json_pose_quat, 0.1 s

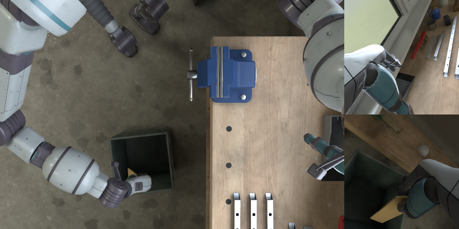R 631 -504 549, -10 -27 -96, 74 62 -26, 0, tips 16 46 152, 34 63 153, 6 68 155. L 846 1 1184, -1 0 -100, -100 0 1, 119, tips 22 14 152, 30 -130 154, 6 -130 154. Camera 510 -157 1778, 2 -3 -100, 71 71 0
{"right": {"position": [0.631, -0.504, 0.549], "rotation": [0.009, 0.409, 0.900, -0.147], "gripper": 0.000, "thumb": [0.016, 0.046, 0.152], "index": [0.034, 0.063, 0.153], "middle": [0.006, 0.068, 0.155]}, "left": {"position": [0.846, 0.001, 1.184], "rotation": [0.002, 0.707, -0.707, -0.003], "gripper": 0.119, "thumb": [0.022, 0.014, 0.152], "index": [0.030, -0.130, 0.154], "middle": [0.006, -0.130, 0.154]}}

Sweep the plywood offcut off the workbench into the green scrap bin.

{"right": {"position": [0.631, -0.504, 0.551], "rotation": [0.010, 0.410, 0.900, -0.148], "thumb": [0.019, 0.076, 0.139], "index": [0.030, 0.054, 0.149], "middle": [0.007, 0.053, 0.148]}, "left": {"position": [0.844, 0.001, 1.186], "rotation": [0.002, 0.707, -0.707, -0.002]}}
